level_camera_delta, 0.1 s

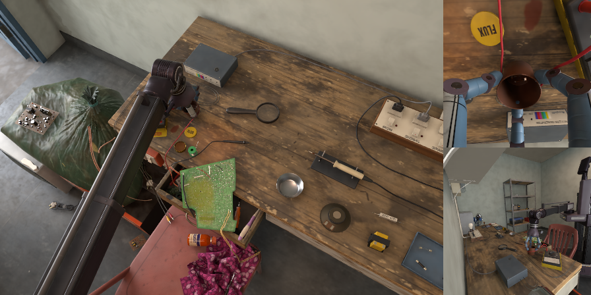R -208 1003 689, 8 98 19, -45 -13 88, 50, tips 0 -31 146, 29 17 146, -30 18 146. Camera 1059, -9 88 46, 100 10 0

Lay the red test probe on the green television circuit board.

R504500503499477495485t500509497i490493497m510493497
